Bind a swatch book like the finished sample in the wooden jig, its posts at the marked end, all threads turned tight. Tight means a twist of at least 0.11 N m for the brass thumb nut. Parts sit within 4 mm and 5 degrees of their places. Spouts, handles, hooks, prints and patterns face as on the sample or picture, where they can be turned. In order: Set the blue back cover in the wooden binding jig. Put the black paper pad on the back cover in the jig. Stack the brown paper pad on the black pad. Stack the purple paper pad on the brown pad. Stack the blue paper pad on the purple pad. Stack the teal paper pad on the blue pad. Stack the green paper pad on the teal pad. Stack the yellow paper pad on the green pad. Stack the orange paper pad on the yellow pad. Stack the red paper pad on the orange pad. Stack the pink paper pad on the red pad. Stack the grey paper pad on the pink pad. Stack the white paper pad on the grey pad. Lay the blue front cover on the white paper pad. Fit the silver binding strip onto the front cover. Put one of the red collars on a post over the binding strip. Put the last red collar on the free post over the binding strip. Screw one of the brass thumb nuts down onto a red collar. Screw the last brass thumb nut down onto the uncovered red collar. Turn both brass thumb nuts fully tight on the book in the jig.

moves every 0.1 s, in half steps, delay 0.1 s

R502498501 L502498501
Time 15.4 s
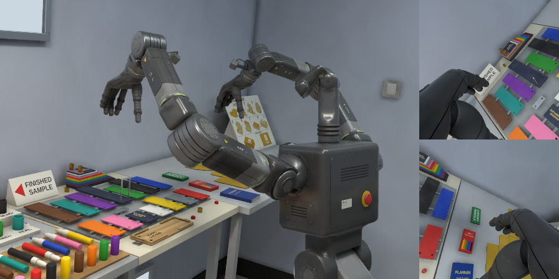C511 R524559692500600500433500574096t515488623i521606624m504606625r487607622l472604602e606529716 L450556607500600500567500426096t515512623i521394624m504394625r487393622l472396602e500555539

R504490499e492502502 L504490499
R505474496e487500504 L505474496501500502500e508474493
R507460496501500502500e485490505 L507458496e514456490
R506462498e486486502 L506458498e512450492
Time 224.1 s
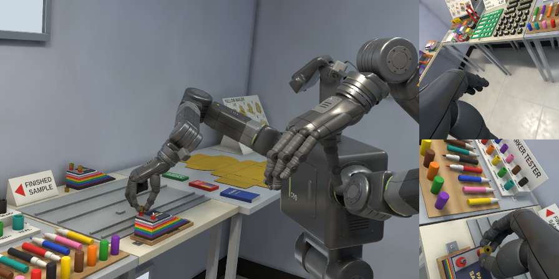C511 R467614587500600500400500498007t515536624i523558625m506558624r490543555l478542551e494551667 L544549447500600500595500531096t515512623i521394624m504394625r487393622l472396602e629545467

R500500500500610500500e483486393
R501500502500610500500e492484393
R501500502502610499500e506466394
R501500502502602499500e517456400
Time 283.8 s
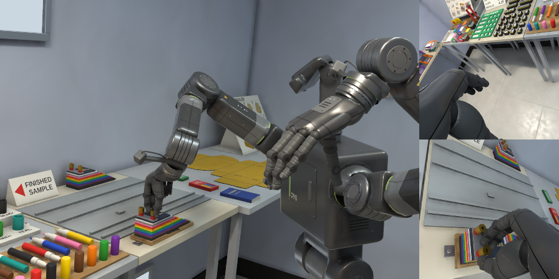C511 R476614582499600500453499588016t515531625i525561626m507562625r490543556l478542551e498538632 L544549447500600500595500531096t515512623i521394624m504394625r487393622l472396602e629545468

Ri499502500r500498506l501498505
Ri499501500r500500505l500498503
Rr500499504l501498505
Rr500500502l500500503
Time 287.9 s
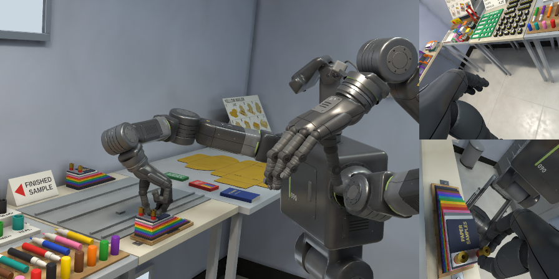C511 R475614582501600500595499531009t515534625i524558626m507558626r490540566l479540559e488565638 L544549447500600500595500531096t515512623i521394624m504394625r487393622l472396602e629545468

R502500504500582500500t502513496l500500497
R502498504500600500500i498493497m500494497r500500497e501500584
R502498504500608500500m500495498l501501498
R502496504498610501500r500500497l501501498e516490604
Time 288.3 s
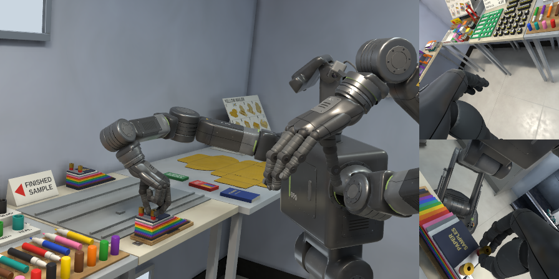C511 R475614582500600501596500472007t515535624i524557625m506557625r491540562l479540556e488565654 L544549447500600500595500531096t515512623i521394624m504394625r487393622l472396602e629545468

R502498504498610501500e524484602
R502498504498612501500r500500497l500500498
R502498504498608501500e536466587
R502498504498606501500r499501497l500500498
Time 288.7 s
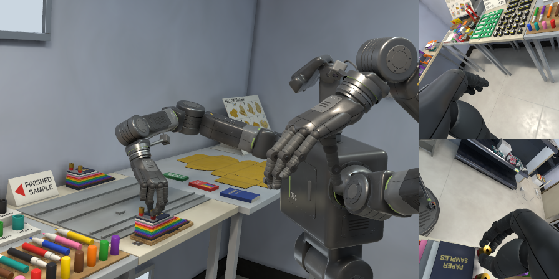C511 R475614582500600501550500413007t515535624i524557625m506557625r491540559l479540554e494561673 L544549447500600500595500531096t515512623i521394624m504394625r487393622l472396602e629545468

R502498504498600501500e538440546
R503498501498588501500
R503498501498578501500r500501499l500501499
R501498502500572500500
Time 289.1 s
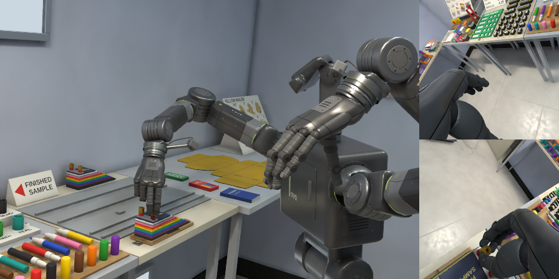C511 R476614582500600500486500401007t515535624i524557625m506557625r490541557l479541552e501548679 L544549447500600500595500531096t515512623i521394624m504394625r487393622l472396602e629545468

R501498502500570500500
R501498502500570500500r500502499e512458479
R501498502500572500500e494498487
R501498502500580500500e478522478
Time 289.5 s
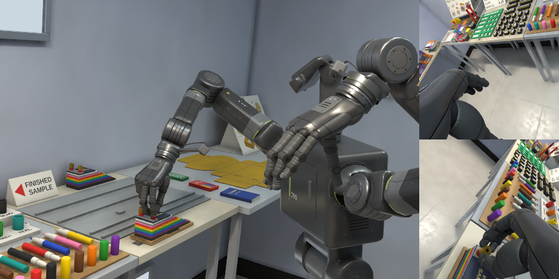C511 R476614582500600500441500419007t515536624i524557625m506557625r490542556l478542551e503540675 L544549447500600500595500531096t515512623i521394624m504394625r487393622l472396602e629545468

R499498503500592500500
R499498503500602500500
R500498500500610500500
R500498500500612500500e492468388
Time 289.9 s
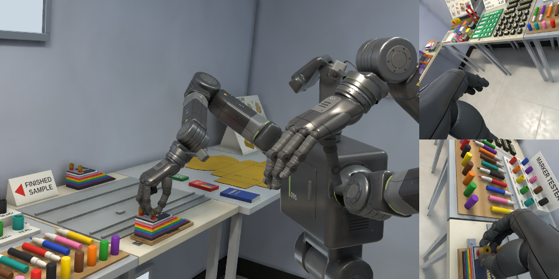C511 R476614582500600500404500470007t516536624i524558625m506557625r490543556l478542551e499538662 L544549447500600500595500531096t515512623i521394624m504394625r487393622l472396602e629545468

R501498502500612500500
R501498502501612502500e500486391
R501498502500610500500
R499498503500600500500
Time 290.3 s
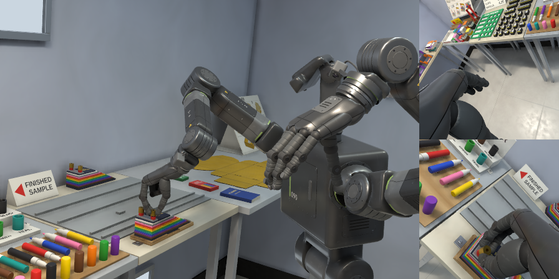C511 R476614582500600500411500546007t516536624i524558625m506557625r490543556l478542551e498536641 L544549447500600500595500531096t515512623i521394624m504394625r487393622l472396602e629545468

R499498503500584500500e500508437
R501498502500564500500
R501498502500544500500t501509497i499494498
R502498504500524500500t500504499i500498499m500498499
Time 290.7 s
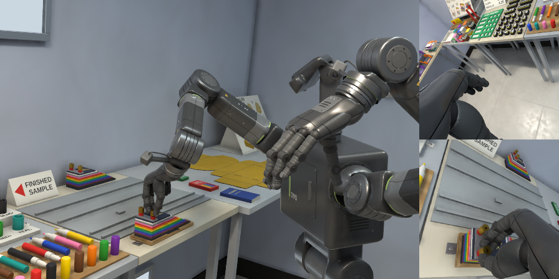C511 R476614582500600500448500585007t516536624i524558625m506557625r490543556l478542551e498538632 L544549447500600500595500531096t515512623i521394624m504394625r487393622l472396602e629545468

Rt500499500i500501500m500501500
Rt500499500
Rt500498500i499502500m500502500
Rt500498500i500502500m500503500
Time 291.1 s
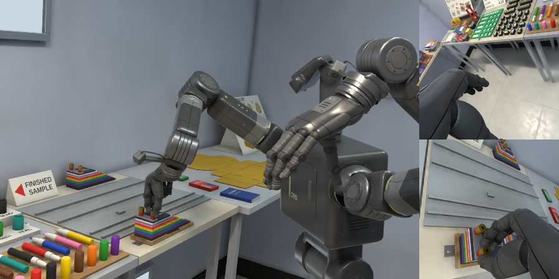C511 R476614582500600500454500589011t515533625i524560626m506559625r490543556l478542551e498538631 L544549447500600500595500531096t515512623i521394624m504394625r487393622l472396602e629545468

R501498502t500497500i500503500m500504500
Ri500503500m500503500
Rr500499502l500499501
Rr500498504
Rl500498505
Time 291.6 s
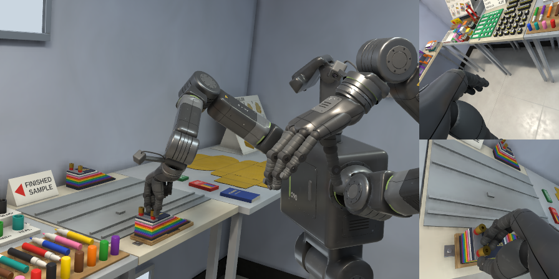C511 R476614582500600500454500589017t515531625i524563626m506562625r490542557l478541552e498538631 L544549447500600500595500531096t515512623i521394624m504394625r487393622l472396602e629545468

Rr500499506l500499504
Rr500499505
Rl501500502
Rr500500502
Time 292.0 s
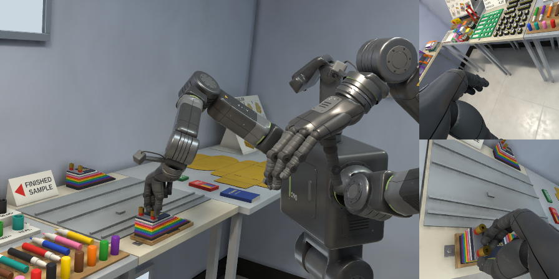C511 R476614582500600500454500589017t515530625i524563626m506562625r490540563l478540556e498538631 L544549447500600500595500531096t515512623i521394624m504394625r487393622l472396602e629545468

Rr500500502l500500502
R501498502500494500500l500500502
R501498502500482500500
R500498504500464500500
R502498504500444500500r500500501l500500501
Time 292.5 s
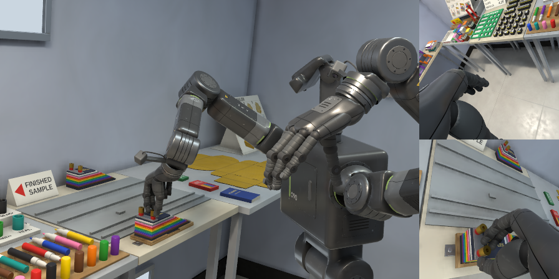C511 R476614582500600500446500584017t515530625i524563626m506562625r490540565l478540559e498537633 L544549447500600500595500531096t515512623i521394624m504394625r487393622l472396602e629545468

R502498504500424500500e504484549
R502498504500406500500
R500498504500396500500
R502498504498392501500e502506599
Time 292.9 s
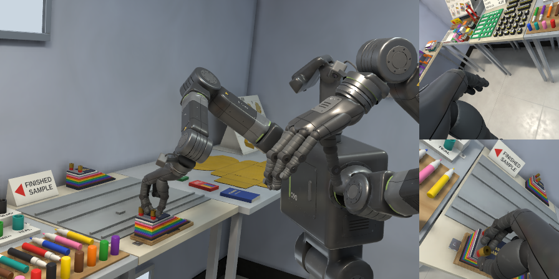C511 R476614582500600501410500543017t515530625i524563626m506562625r490540566l478540559e498536647 L544549447500600500595500531096t515512623i521394624m504394625r487393622l472396602e629545468

R502498504497392499500
R501500502499390498500m501502501e508526610
R499500503500392500500
R499498503498398501500m500501500
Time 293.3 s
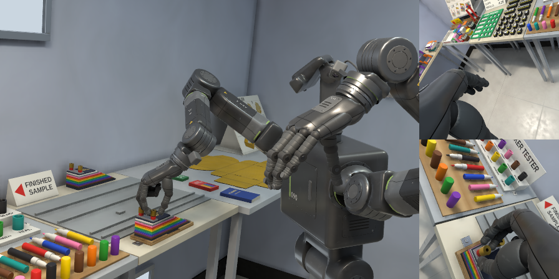C511 R476614582500600500405500469017t515530625i524563626m506563625r490540566l478540559e500540668 L544549448500600500595500531096t515512623i521394624m504394625r487393622l472396602e629545468

R499498503498404501500e510536571
R499498503499412498500
R499498503499420498500
R498498501498424501500
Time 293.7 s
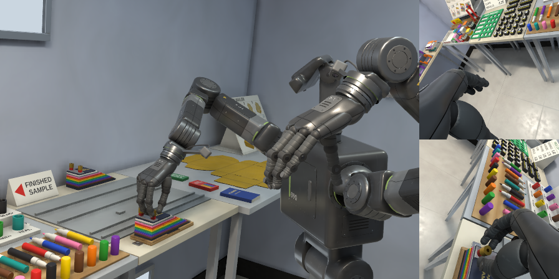C511 R476614582500600500443501418018t515530625i524563626m506563625r490540566l478540559e501547679 L544549447500600500595500531096t515512623i521394624m504394625r487393622l472396602e629545468

R496498502498424501500
R499500503500424500500
R500500504500420500500
R501500502500410500500
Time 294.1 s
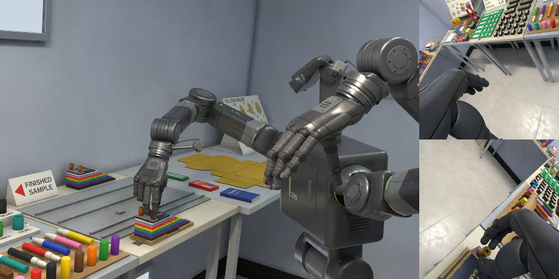C511 R476614582500600500492500400018t515530625i524563626m506563625r490540566l478540559e497558680 L544549447500600500595500531096t515512623i521394624m504394625r487393622l472396602e629545468

R499498503500402500500
R500498500499394498500e466536432
R500498500497392499500
R500498500498390501500e470518403
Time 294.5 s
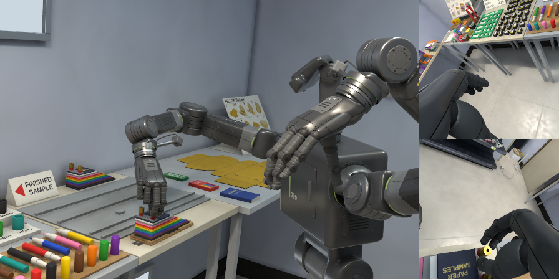C511 R476614582501600500558500418018t515530625i524563626m506563625r490540566l478540559e490567667 L544549447500600500595500531096t515512623i521394624m504394625r487393622l472396602e629545468

R501500502501390502500
R501500502501388502500e484498392
R501498502500392500500t500504500i500496500m500497500
R502498504501404502500t500506500i500494500m500495500
